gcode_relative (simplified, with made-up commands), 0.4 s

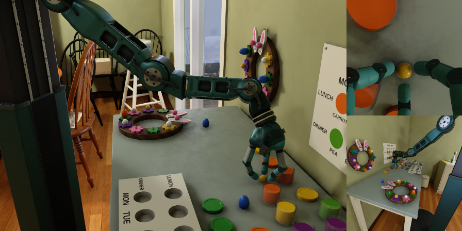R 657 43 26, 0 0 -100, -87 49 1, 30, tips 0 -24 152, 20 12 152, -20 12 152. Base. Camera 713 -779 521, -35 86 -37, 93 36 -2

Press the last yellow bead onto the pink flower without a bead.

G91 G1 X0.0 Y0.0 Z-6.0 A0.0 B0.0 C0.0 S30.5
